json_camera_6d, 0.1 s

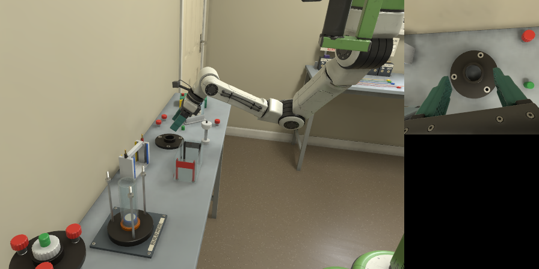R -107 -47 1218, -58 72 38, 1 -46 89, 72. Base. Camera 619, 5 -88 -46
{"arm": {"position": [-0.107, -0.047, 1.218], "rotation": [-0.811, -0.523, -0.261, 0.012, -0.462, 0.887], "gripper": 0.072}, "base": [0.000, 0.000, 0.000]}

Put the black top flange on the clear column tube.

{"arm": {"position": [-0.111, -0.023, 1.231], "rotation": [-0.806, -0.523, -0.277, -0.005, -0.463, 0.887], "gripper": 0.072}, "base": [0.000, 0.000, 0.000]}
